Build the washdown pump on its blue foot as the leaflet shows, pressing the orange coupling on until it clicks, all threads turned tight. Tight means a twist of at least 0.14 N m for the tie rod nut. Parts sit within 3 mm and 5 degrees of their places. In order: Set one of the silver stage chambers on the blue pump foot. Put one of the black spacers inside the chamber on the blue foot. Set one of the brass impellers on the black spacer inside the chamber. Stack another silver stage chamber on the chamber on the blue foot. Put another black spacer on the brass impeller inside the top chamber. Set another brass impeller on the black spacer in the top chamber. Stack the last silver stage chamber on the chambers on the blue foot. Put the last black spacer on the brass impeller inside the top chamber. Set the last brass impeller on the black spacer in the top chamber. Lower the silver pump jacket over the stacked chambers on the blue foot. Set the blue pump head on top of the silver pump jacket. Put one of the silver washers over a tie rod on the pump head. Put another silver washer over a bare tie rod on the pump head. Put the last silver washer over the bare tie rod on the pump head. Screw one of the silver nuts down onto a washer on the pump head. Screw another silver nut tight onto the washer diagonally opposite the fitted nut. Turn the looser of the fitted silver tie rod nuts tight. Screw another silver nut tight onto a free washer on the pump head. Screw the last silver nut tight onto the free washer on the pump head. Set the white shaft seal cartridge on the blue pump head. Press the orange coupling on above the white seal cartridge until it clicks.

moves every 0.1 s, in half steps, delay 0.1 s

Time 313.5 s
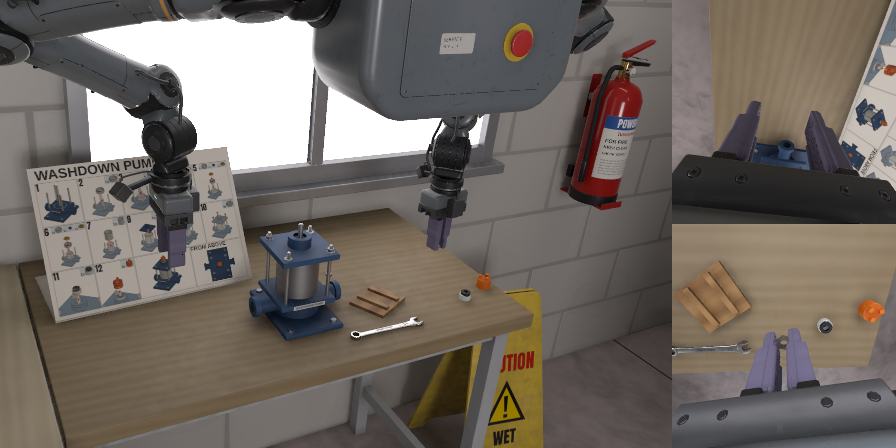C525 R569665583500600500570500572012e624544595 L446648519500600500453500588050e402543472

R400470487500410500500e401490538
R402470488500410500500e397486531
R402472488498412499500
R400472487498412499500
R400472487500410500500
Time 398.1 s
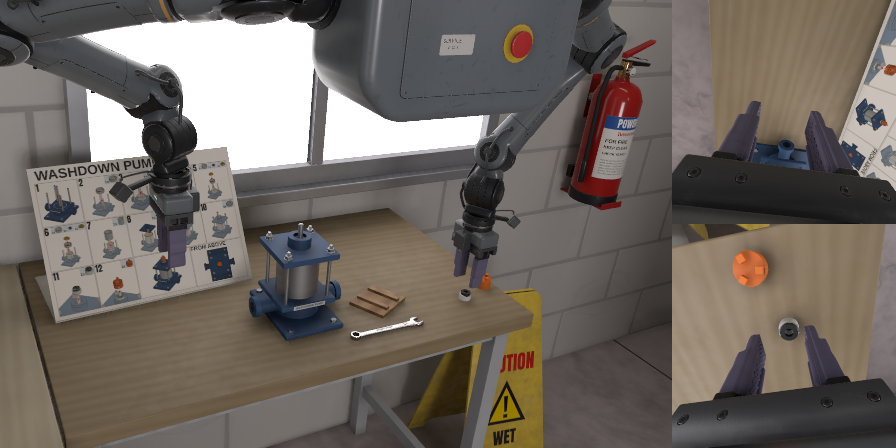C525 R596689586500600500548500412044e634553586 L446648519500600500453500588050e402543472

R502532496500502500500
R501526498
R501522498
R500514500
hold
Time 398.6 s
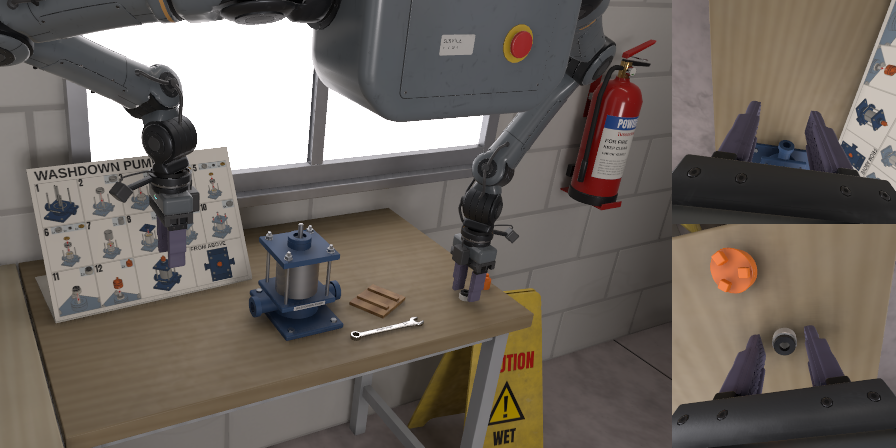C525 R596695585500600500547500412044e631558586 L446648519500600500453500588050e402543472

hold
R500500500500500500477
hold
hold
hold
hold
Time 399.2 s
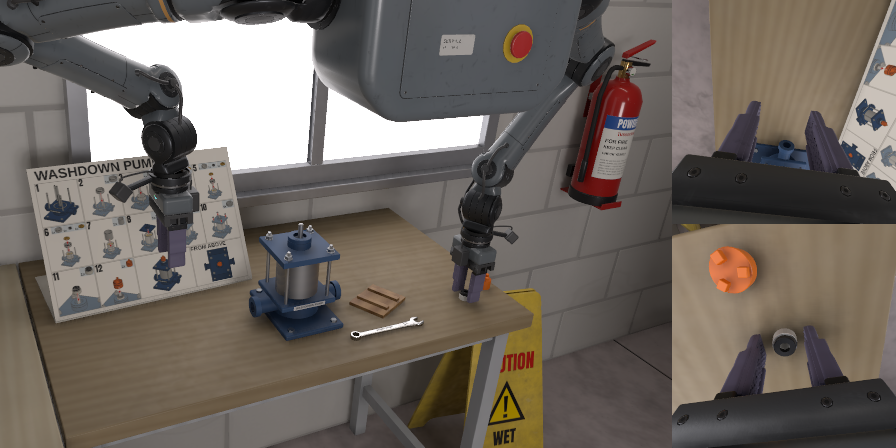C525 R596695585500600500547500412035e630558586 L446648519500600500453500588050e402543472

hold
hold
hold
R496484500500500500497
R486466497
R464452490e503474511
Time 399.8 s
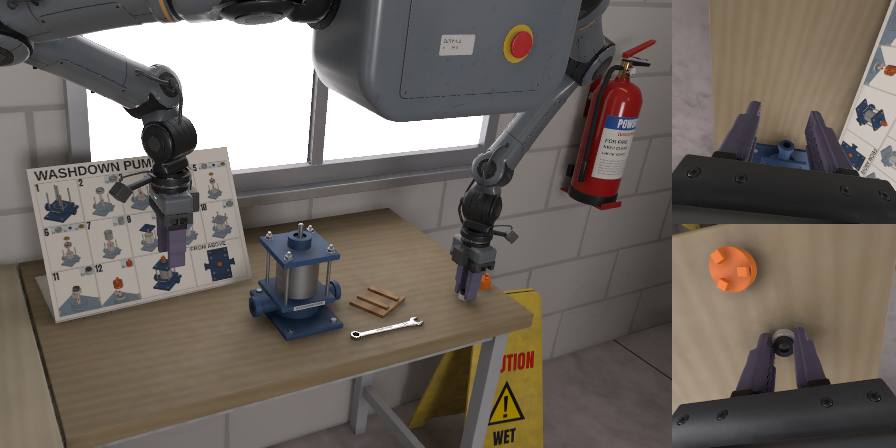C525 R596694585500600500547500412023e631557586 L446648519500600500453500588050e402543472

R441446482e492478516
R426446481e482486517
R418448479e473496517
R415450477e465498520
R415452477e455500521
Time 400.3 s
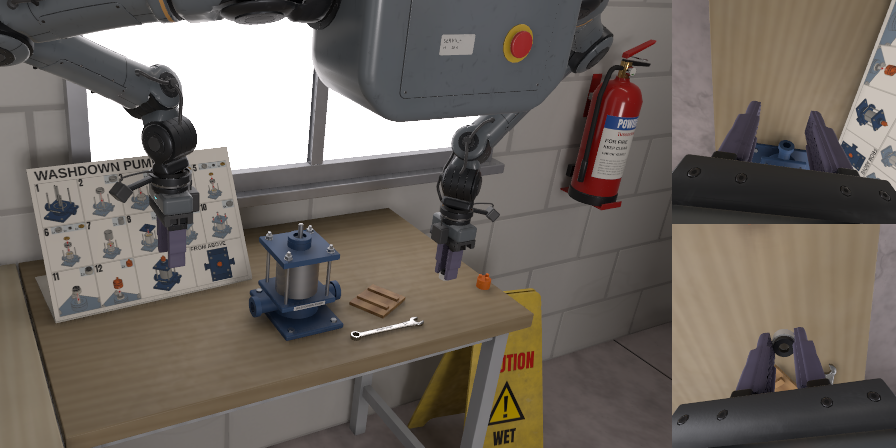C525 R577678580500600500547500412023e626553591 L446648519500600500453500588050e402543472

R414454479e448502522
R414454479e443504522
R416454478e437502521
R416452478e431500520
R415452477e425500517
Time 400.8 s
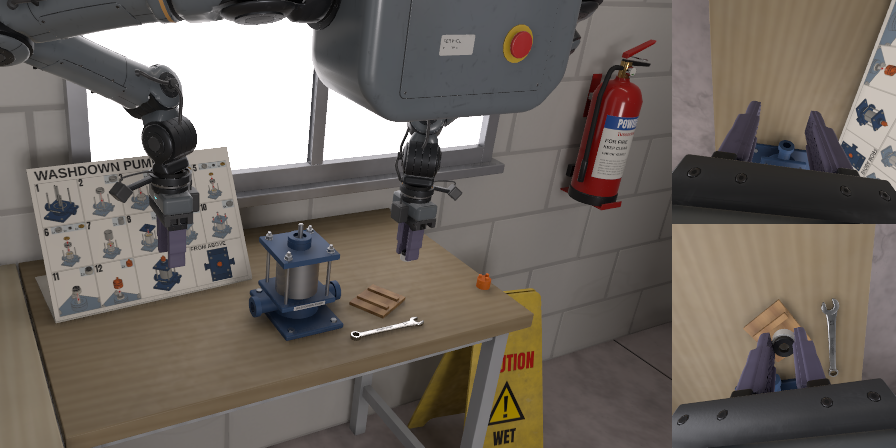C525 R556667574500600500547500412023e614553595 L446648519500600500453500588050e402543472

R413454476e422500515
R415454477e419498511
R416454478e419496507
R414452479e417490503
R414454479e414488499
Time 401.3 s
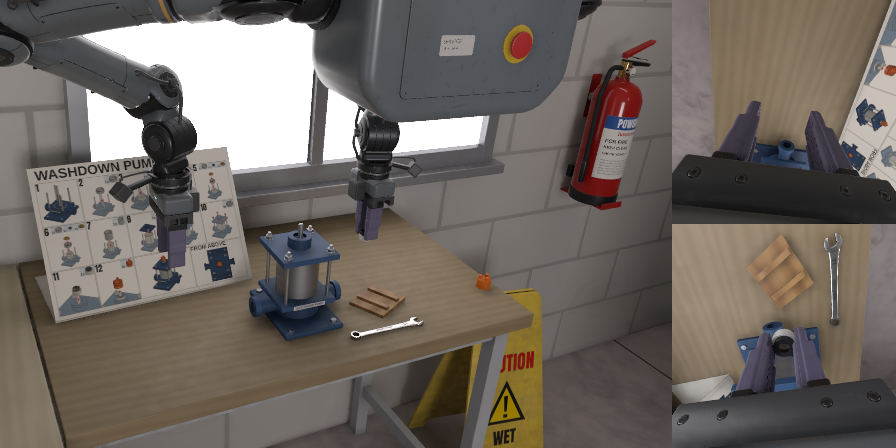C525 R531652568500600500547500412023e587552599 L446648519500600500453500588050e402543472

R415454477e408474498
R415456477e404460497
R416464478e403450491
R423476479e415464484
R447496485e448490483
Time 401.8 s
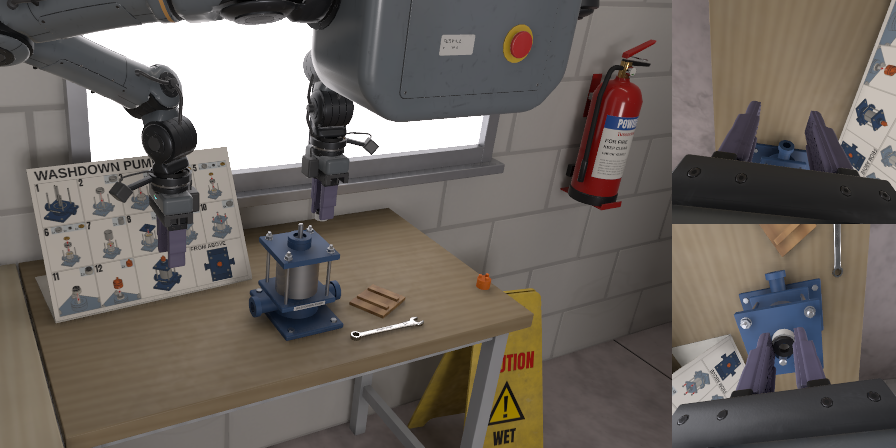C525 R507641562500600500547500412023e562543596 L446648519500600500453500588050e402543472

R472512492e475508487
R492512498e491504495
R497506501e500502500
hold
R500500500
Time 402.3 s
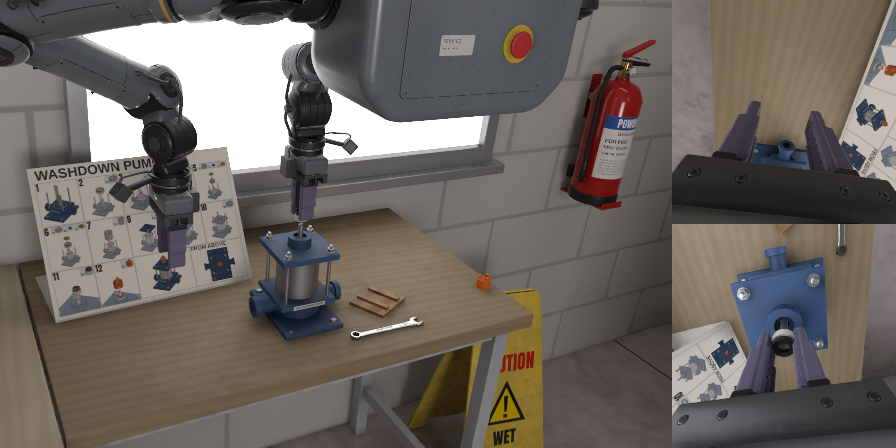C525 R501642560500600500547500412023e558544594 L446649519500600500453500588050e402543472

hold
R500508500
R500518500
R501522498
R500524500
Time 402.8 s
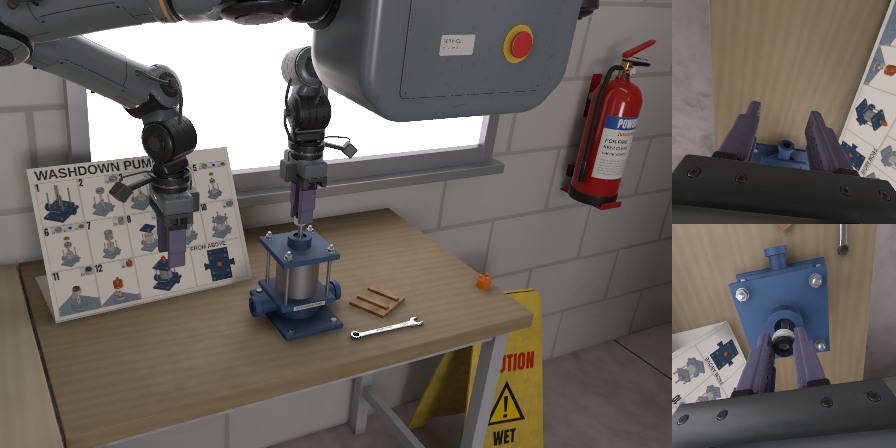C525 R501645560500600500547500412023e558545594 L446648519500600500453500588050e402543472

R499526502
R498526499
R497520501
R497514501
hold
